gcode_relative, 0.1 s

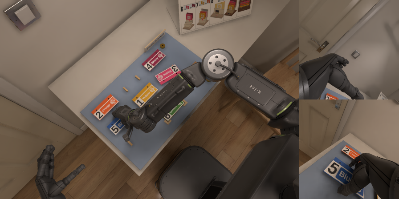R 547 99 27, 0 16 -99, 100 0 0, 40, tips 12 3 105, 13 75 105, 5 36 63, -8 34 56, -18 33 50. L 505 291 340, 25 -97 1, -97 -25 1, 81, tips 13 10 103, 18 -89 104, 3 -89 105, -11 -90 102, -24 -88 86. Camera 342 179 868, 20 -26 -94, -74 -67 3

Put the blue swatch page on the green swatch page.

T1 G91 G1 X0.0 Y0.0 Z0.0 A0.0 B0.0 C0.0 S33.7
T1 M100 (thumb) 0.0 1.6 0.0
